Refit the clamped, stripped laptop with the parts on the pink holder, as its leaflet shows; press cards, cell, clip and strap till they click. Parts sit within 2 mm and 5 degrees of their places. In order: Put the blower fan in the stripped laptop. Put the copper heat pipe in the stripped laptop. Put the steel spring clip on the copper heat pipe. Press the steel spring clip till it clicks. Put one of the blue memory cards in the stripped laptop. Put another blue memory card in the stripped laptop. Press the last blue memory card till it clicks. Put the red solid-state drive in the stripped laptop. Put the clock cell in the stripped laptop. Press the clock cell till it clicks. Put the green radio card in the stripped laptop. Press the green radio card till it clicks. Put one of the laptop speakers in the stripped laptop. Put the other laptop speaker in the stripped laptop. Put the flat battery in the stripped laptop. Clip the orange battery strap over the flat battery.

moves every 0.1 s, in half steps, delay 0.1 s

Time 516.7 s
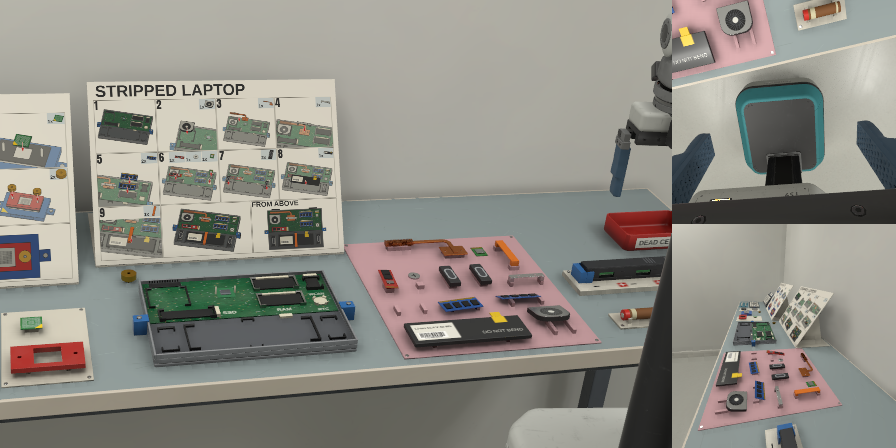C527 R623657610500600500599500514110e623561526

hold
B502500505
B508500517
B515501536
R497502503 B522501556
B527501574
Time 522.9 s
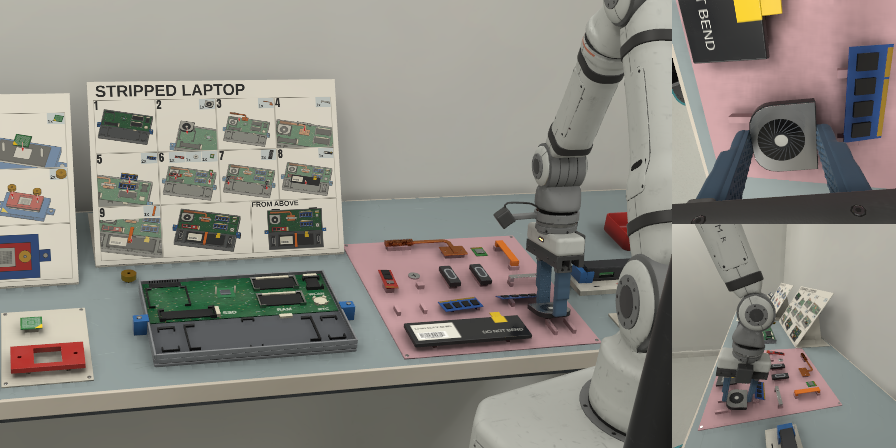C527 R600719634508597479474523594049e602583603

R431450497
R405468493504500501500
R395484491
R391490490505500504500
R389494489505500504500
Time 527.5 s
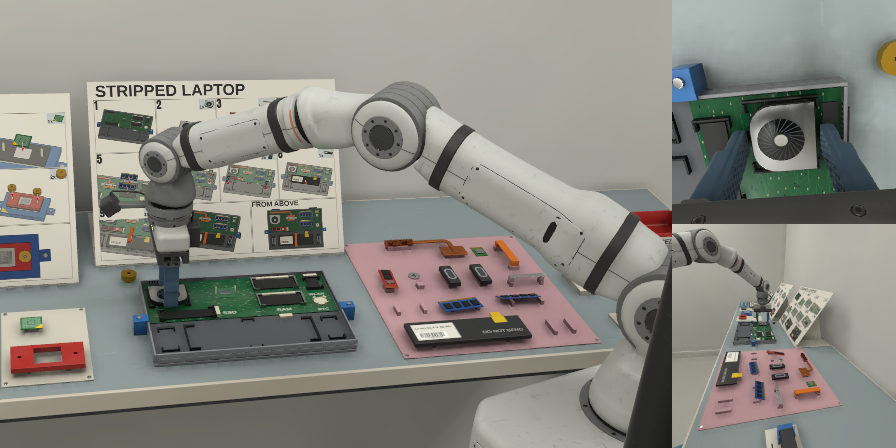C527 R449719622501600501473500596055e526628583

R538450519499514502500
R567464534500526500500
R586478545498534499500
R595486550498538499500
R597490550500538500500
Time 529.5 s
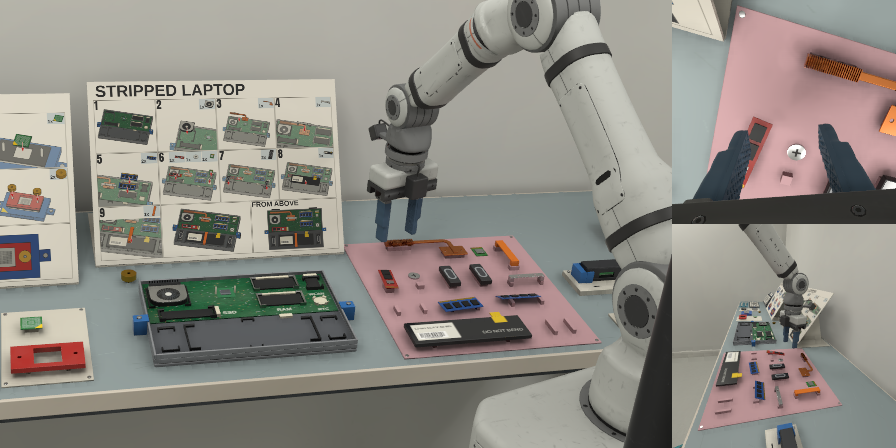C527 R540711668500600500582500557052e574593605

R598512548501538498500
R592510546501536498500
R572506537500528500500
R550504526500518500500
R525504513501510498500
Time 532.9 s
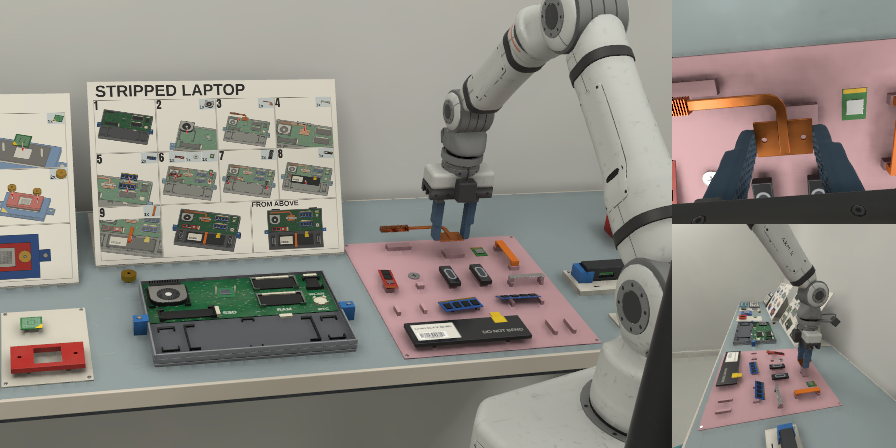C527 R560714678500600500596500528043e585596613

R403482445
R403486445
R403490445
R402492447
R402492447
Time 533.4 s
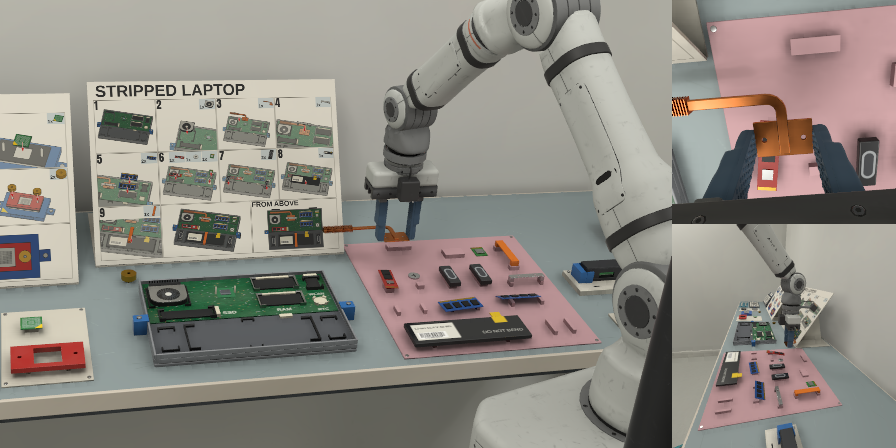C527 R535710664500600500596500528043e573593604

R403496445
R403498445
R401502445
R401504445
R403506445
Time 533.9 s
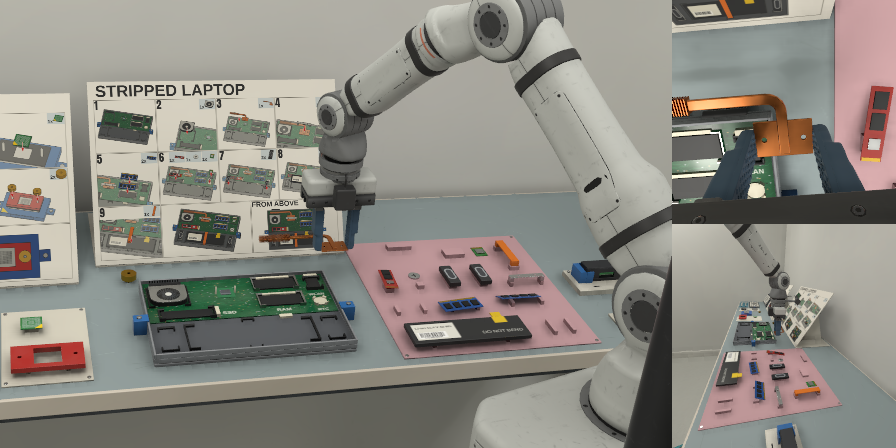C527 R509710650500600500596500527043e561595597

R404508448
R402510447
R403512445
R404514446
R411516450
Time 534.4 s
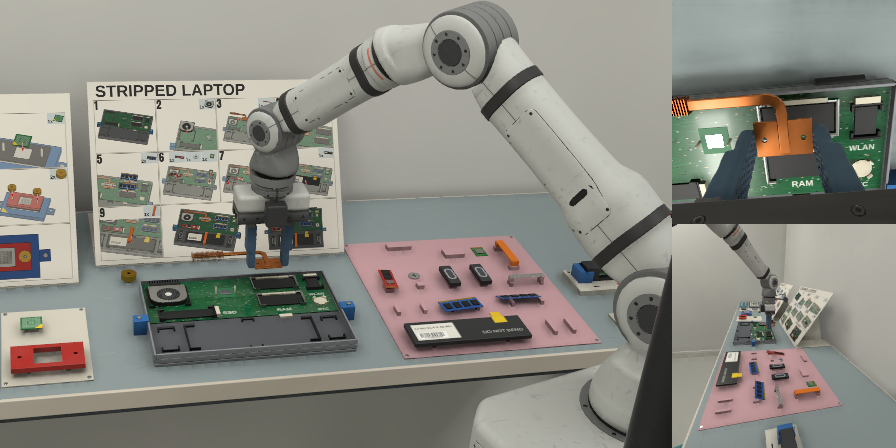C527 R481713634500600500596500527043e544604589

R433522462
R456524474
R479516488
hold
hold
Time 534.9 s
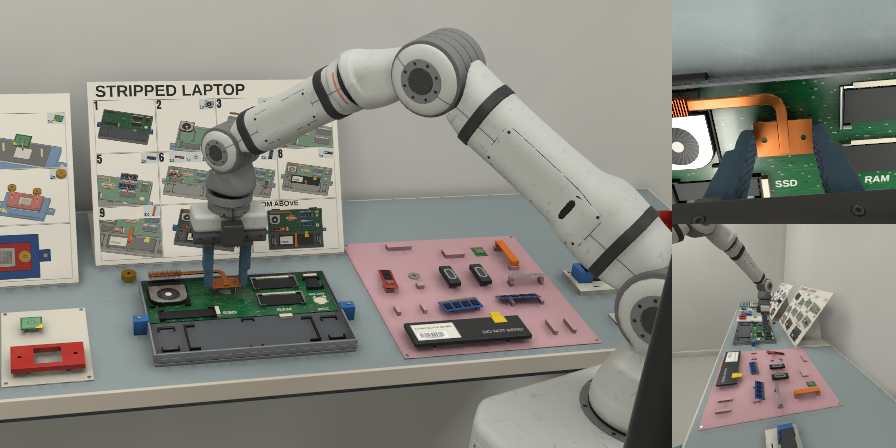C527 R470717629500600500596500528043e537611587

R502498501500502500500
hold
hold
R502504501
R502508501
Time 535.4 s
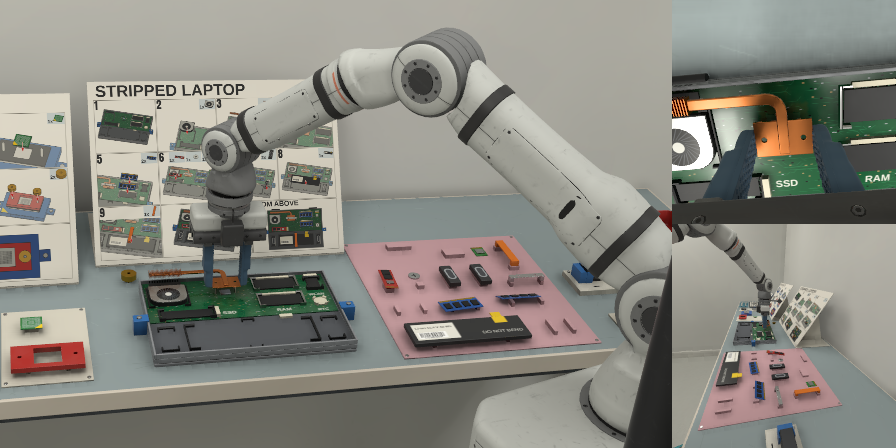C527 R470717629500600500596500527043e537611587

R501514498
R501516498
R500516500
R500514500
R500508500
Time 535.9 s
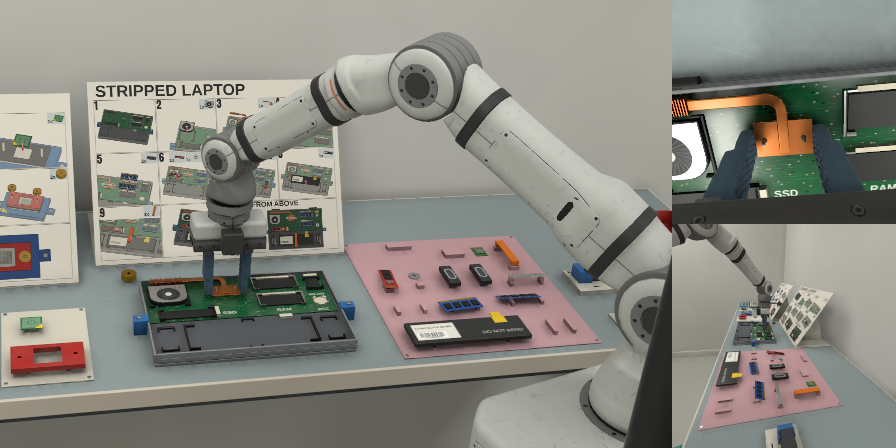C527 R470721629500600500596500527043e537612587

hold
hold
R500502500500500500510
R500500500500500500506
hold
R500498500
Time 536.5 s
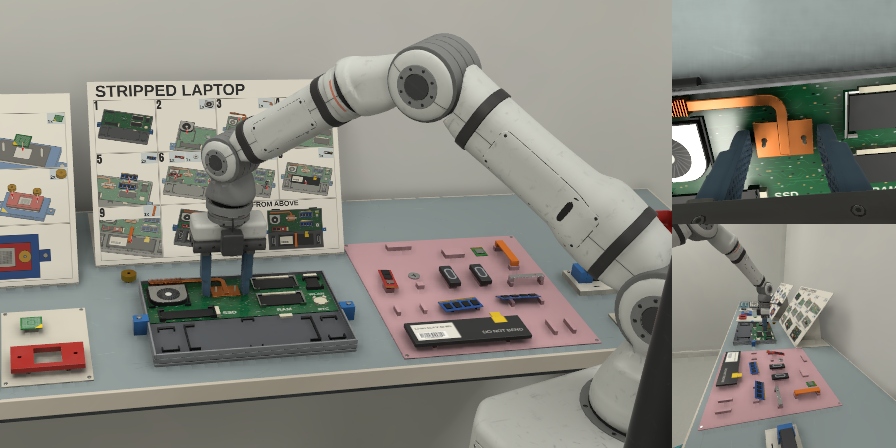C527 R470721629500600500596500527053e536613587

hold
R500494500
R504472501
R514448503500500500521
R549444513
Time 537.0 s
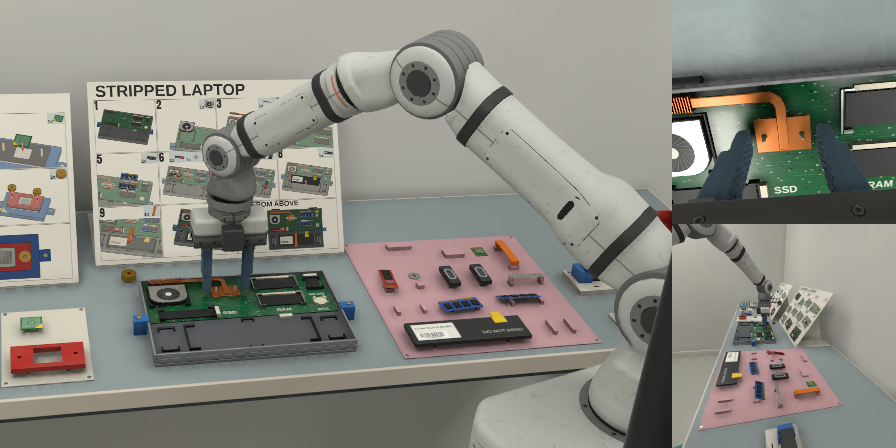C527 R471717629500600500596500527049e537611587

R585460523
R607476528
R613484528
R613488528
R614490531
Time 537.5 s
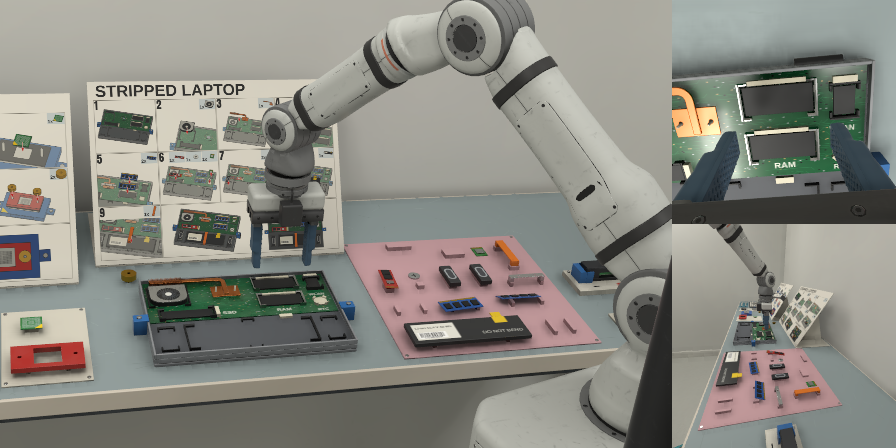C527 R494709635499600500596500527070e550597588

R614492531
R615492529
R613494528
R613496528
R615498529
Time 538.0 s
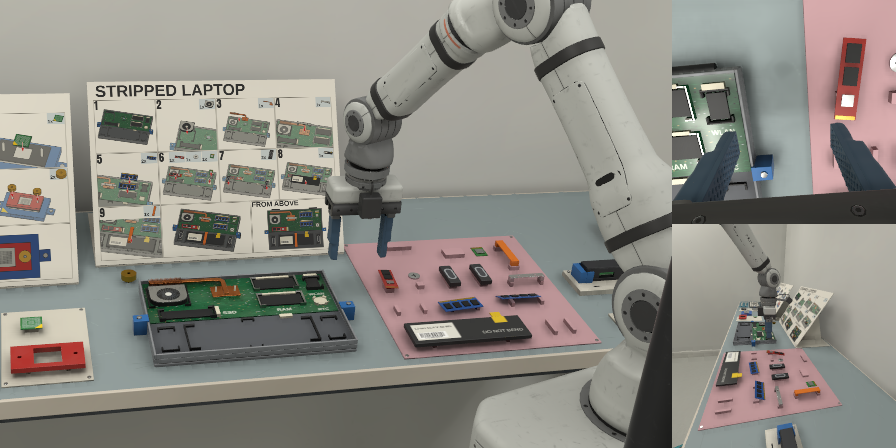C527 R524708642499600500596501527070e567586591

R614500531
R614502531
R612504530
R615506529
R615508529
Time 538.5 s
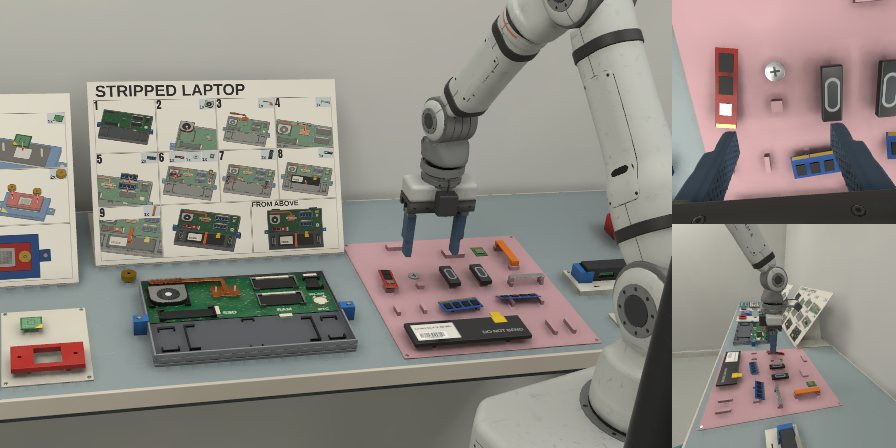C527 R554708650499600500596501527070e581582595

R615510529
R612510530
R611510528
R607510526
R586508521
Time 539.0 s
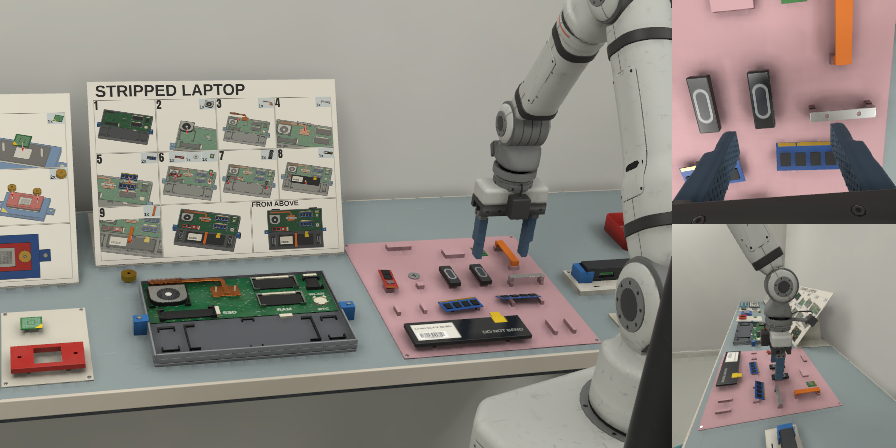C527 R583711658499600500596501527070e596581600

R560506516
R531502509
hold
hold
hold
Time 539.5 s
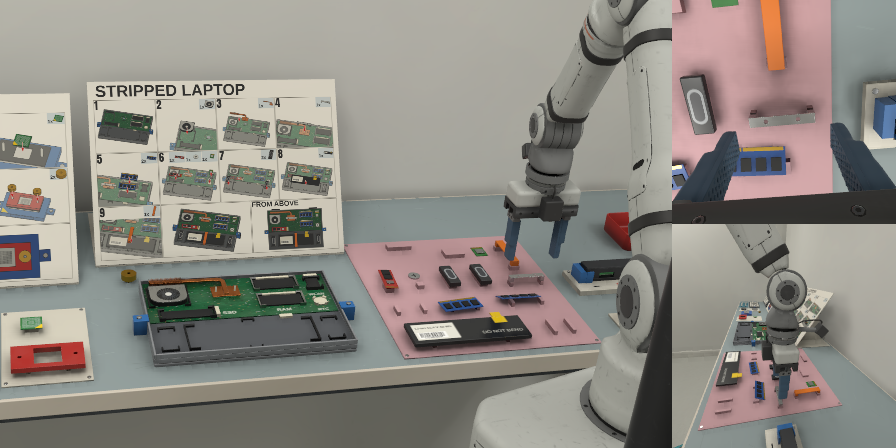C527 R594712660500600500596500527070e603582603

hold
R498518499
R498534499
R498542499
R500534500
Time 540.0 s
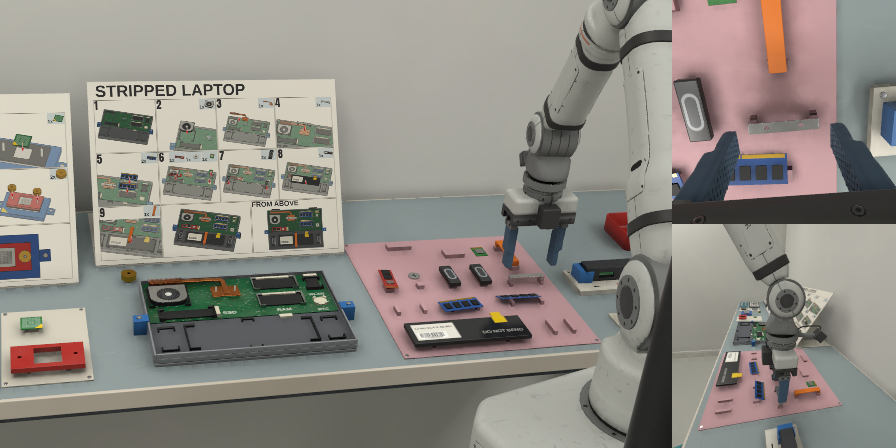C527 R594717660500600500596500527070e602584605

R501528498
R500520500
R500512500
hold
hold
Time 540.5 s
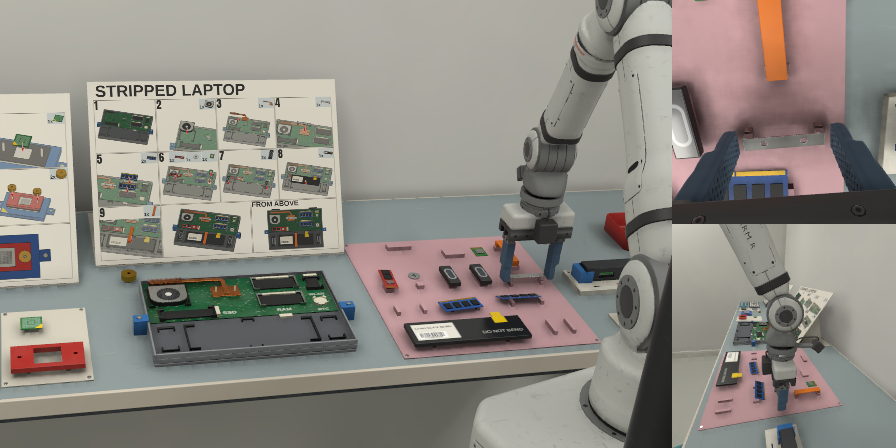C527 R594722660500600500596500527070e601587609

R500498500500500500460
R500500500500500500460
R500500500500500500460
R500500500500500500460
R500500500500500500490
R500500500500500500490
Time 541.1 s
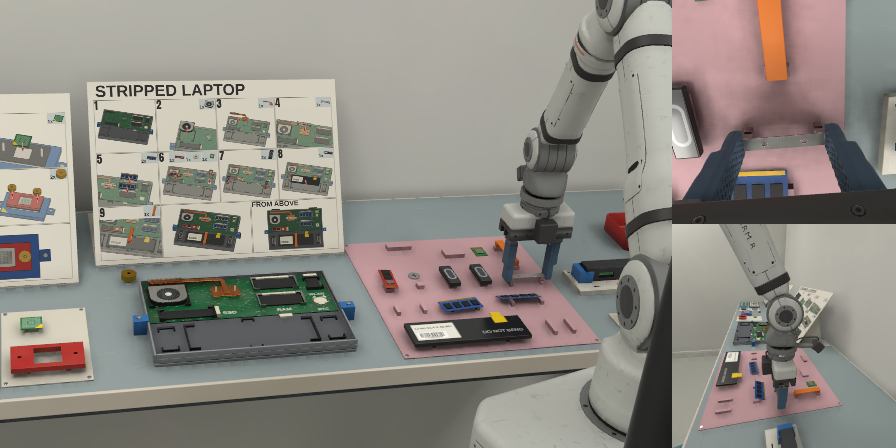C527 R594722660500600500596500527061e601587609

R500500500500500500490
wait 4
R498474499
R491452497
R460448488
R424460480
R400474476
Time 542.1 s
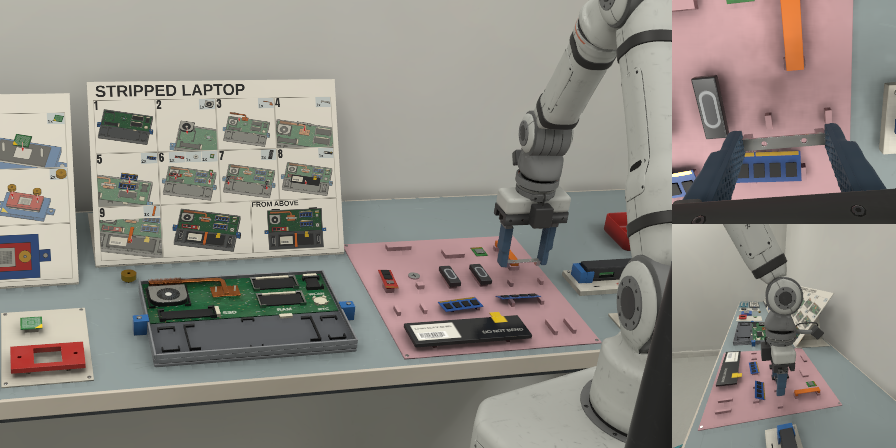C527 R589714659500600500596500527061e600583604

R395484472
R395490474
R395490474
R393490472
R393492472
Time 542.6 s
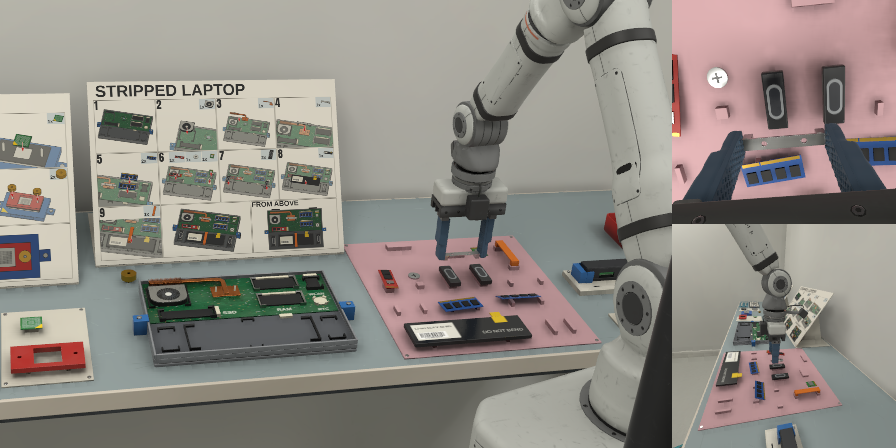C527 R561710652501600500596499527061e587582598

R395494472
R395496472
R395496472
R393498472
R393500472
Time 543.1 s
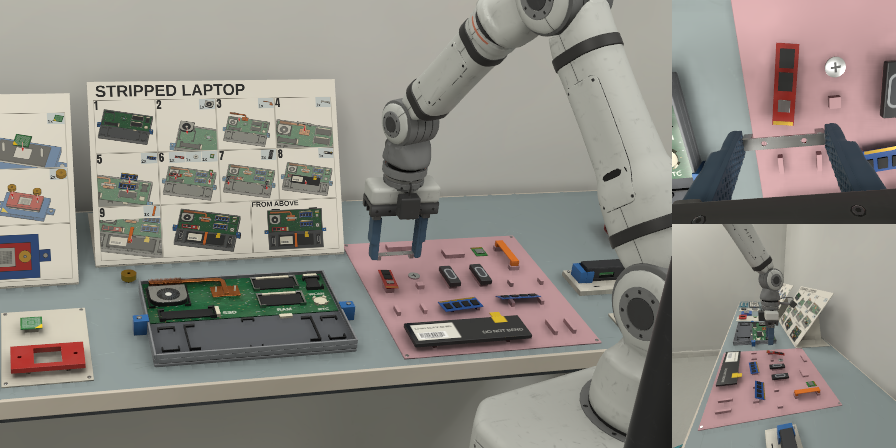C527 R534709645501600500596499527061e574584593

R395504472
R395504474
R395506472
R393508472
R395508472
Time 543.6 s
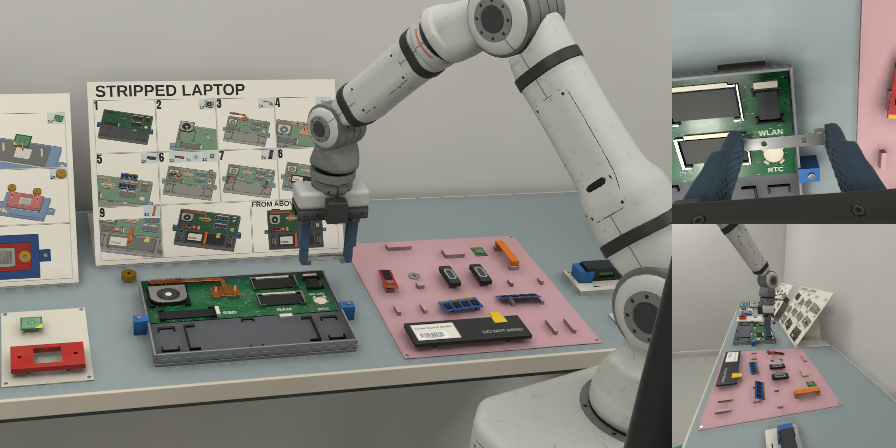C527 R506710638501600500596499527061e559591590

R395508472
R395510472
R397514473
R405518476
R430524482
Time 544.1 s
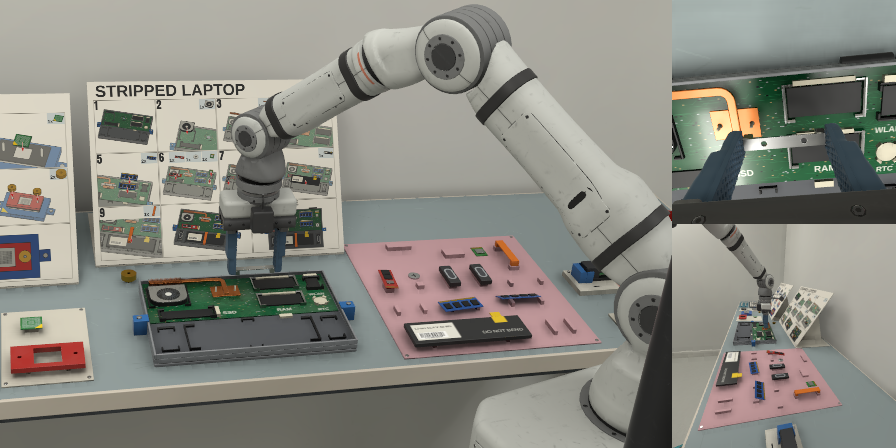C527 R479713631501600500596499527061e544603588

R456526487
R481518493
R494506498
hold
hold
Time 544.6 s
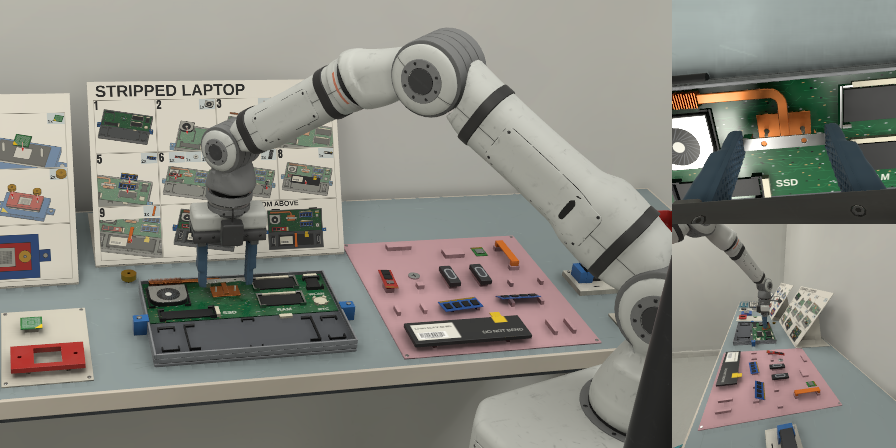C527 R470717629500600500596500527061e537611587

R502508501
R502514501
R502520501
R500518500
R500512500
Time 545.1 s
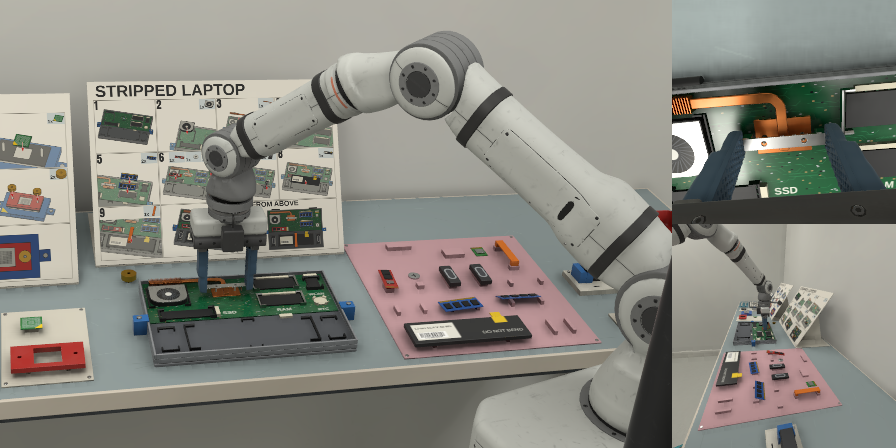C527 R471720629500600500596500527061e537612587

hold
hold
R500502500500500500510
R500500500500500500504
hold
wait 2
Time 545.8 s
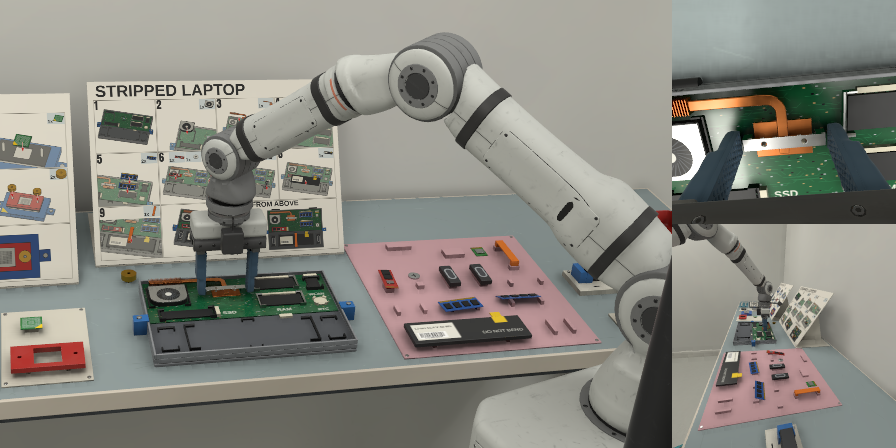C527 R470720629500600500596500527065e537613588

R500496500
R500490500
R500484500
R500486500
hold
hold
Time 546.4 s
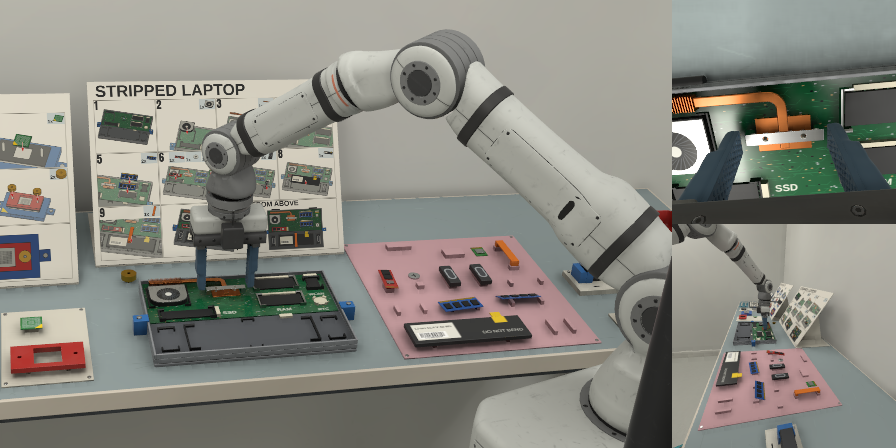C527 R470718629500600500596500527065e537611587

R501500498500500500477
hold
hold
hold
hold
